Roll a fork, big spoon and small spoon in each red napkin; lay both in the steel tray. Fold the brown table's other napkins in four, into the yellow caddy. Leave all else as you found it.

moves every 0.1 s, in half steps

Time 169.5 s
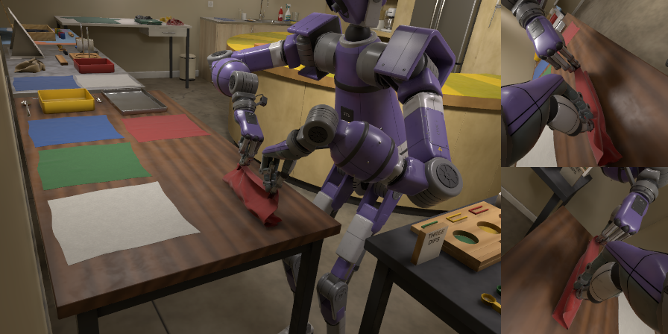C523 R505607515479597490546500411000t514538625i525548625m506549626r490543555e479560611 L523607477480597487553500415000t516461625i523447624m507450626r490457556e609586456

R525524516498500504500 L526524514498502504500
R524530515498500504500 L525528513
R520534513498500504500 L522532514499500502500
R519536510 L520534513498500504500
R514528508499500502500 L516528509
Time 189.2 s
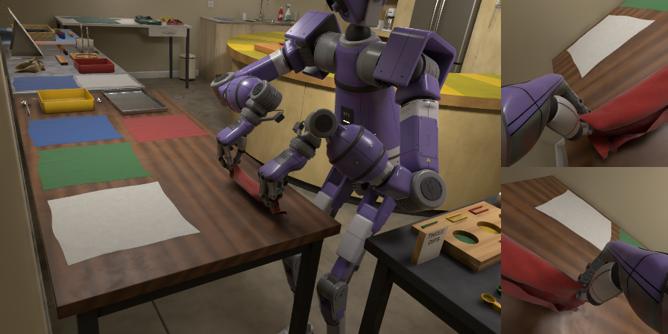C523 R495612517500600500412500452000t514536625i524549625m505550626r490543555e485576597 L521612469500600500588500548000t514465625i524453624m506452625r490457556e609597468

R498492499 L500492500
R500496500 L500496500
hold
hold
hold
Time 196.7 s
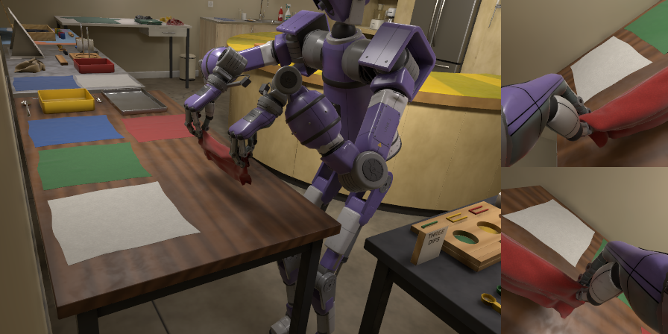C523 R470594529500600500418500443000t514536625i524549625m505550626r490543555e472564614 L502594484500600500582500558000t514465625i524453624m506452625r490457556e577593480

B500498500
hold
B499498500
B499497500
B500496500
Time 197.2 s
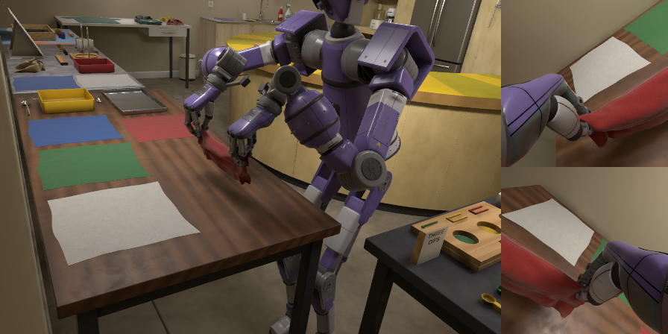C523 R470594530499600500418500443000t514536625i524549625m505550626r490543555e471564615 L501594485500600500582500558000t514465625i524453624m506452625r490457556e576593481

B500496499
B500496499
B500496500
B500496500
B500496500
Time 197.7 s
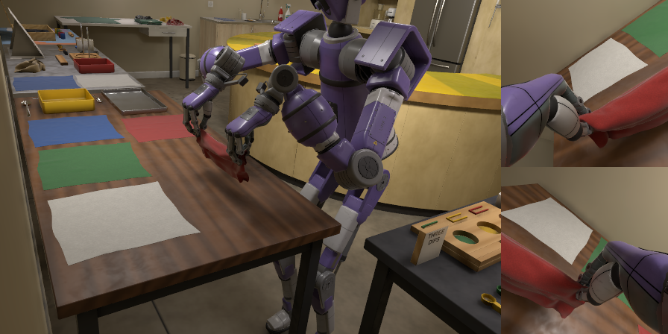C523 R468594532500600500418500443000t514536625i524549625m505550626r490543555e470564617 L500594487500600500582500558000t514465625i524453624m506452625r490457556e575593483

B500495500
B500495500
B500495500
B500495500
B500494499
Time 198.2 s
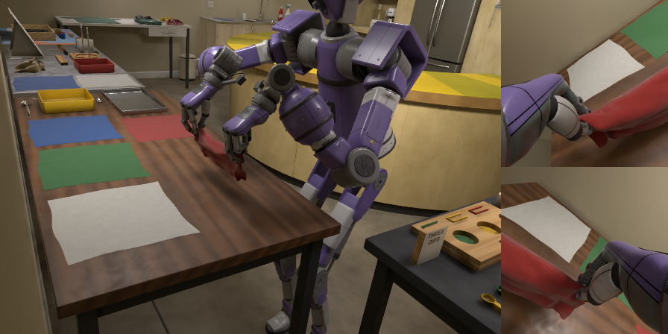C523 R467594534500600500418500443000t514536625i524549625m505550626r490543555e468564619 L498594489500600500582500558000t514465625i524453624m506452625r490457556e573593485

B500494499
B500495500
B500495500
B500495500
B500495500
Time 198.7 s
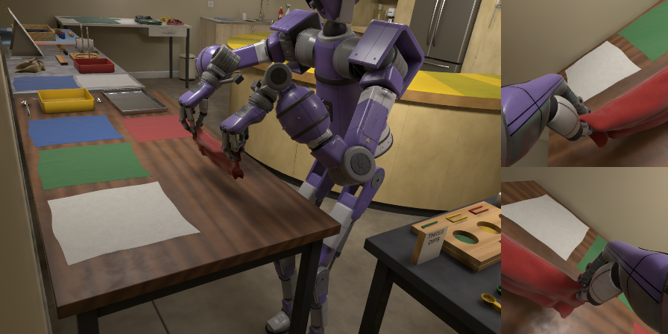C523 R465594537500600500418500443000t514536625i524549625m505550626r490543555e467564622 L496594492500600500582500558000t514465625i524453624m506452625r490457556e571593487

B500495500
B500495499
B500495499
B499496500
B499496500
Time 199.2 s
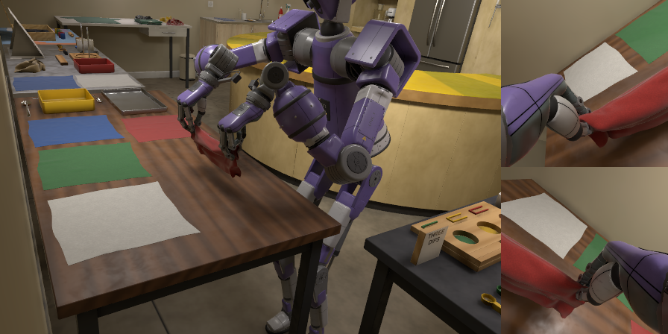C523 R463594539500600500418500443000t514536625i524549625m505550626r490543555e465564624 L495594494500600500582500558000t514465625i524453624m506452625r490457556e570593489

B500496500
B500497500
B500497500
hold
B500498500
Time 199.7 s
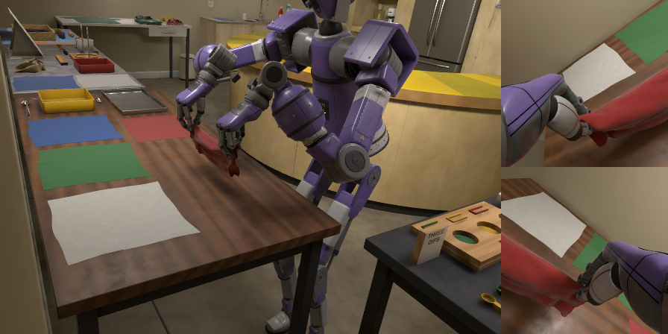C523 R463594540500600500418500443000t514536625i524549625m505550626r490543555e465564626 L494594495500600500582500557000t514465625i524453624m506452625r490457556e569593491

hold
B500498500
hold
hold
hold
